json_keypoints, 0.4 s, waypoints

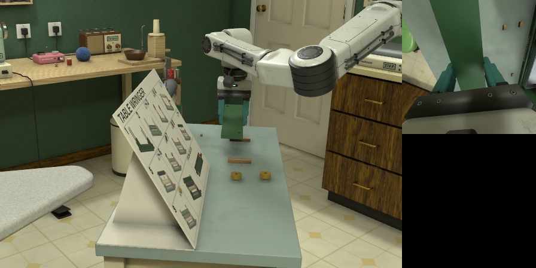R 727 157 94, 0 0 -100, 88 47 0, 58. Base. Camera 76 1376 517, 50 -80 -32, -84 -53 2
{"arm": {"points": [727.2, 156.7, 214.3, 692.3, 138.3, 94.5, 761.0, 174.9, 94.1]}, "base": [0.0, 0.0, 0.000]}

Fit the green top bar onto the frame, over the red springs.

{"arm": {"points": [844.1, 172.8, 331.3, 816.7, 158.4, 211.3, 871.6, 187.3, 211.3]}, "base": [0.0, -0.1, 0.000]}
